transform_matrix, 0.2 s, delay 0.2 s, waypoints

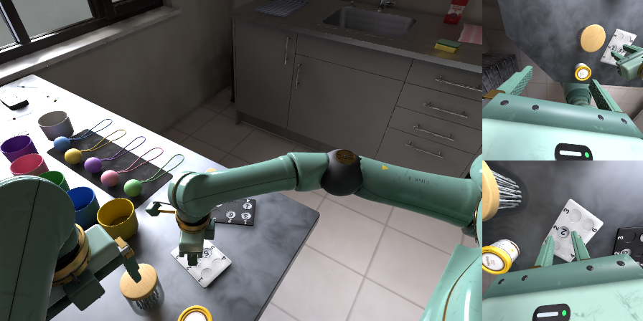R 588 110 52, 8 8 -99, 70 -72 0, 33. L 528 315 239, -1 -1 -100, 0 -100 1, 110. Camera 248 306 689, 50 -53 -68, -73 -68 -1
right matrix: 0.712 0.698 0.079 0.588 0.694 -0.716 0.080 0.110 0.112 -0.003 -0.994 0.052; gripper: 0.033
left matrix: 1.000 0.000 -0.006 0.528 0.000 -1.000 -0.009 0.315 -0.006 0.009 -1.000 0.239; gripper: 0.110

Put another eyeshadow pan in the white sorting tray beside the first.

right matrix: 0.716 0.694 0.075 0.576 0.690 -0.719 0.078 0.101 0.108 -0.003 -0.994 0.103
left matrix: 1.000 -0.001 -0.001 0.528 -0.001 -1.000 0.000 0.315 -0.001 0.000 -1.000 0.239
